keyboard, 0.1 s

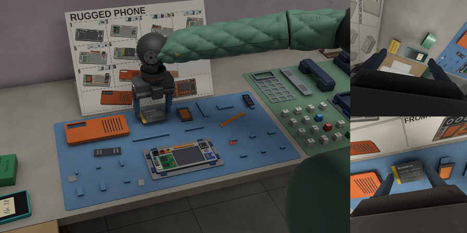R -36 722 891, 0 100 0, 93 0 36, 84. L -490 509 589, 0 100 0, 88 0 47, 110. Camera 1506, 3 64 77, 100 -4 0

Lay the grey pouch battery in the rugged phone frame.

R> x11
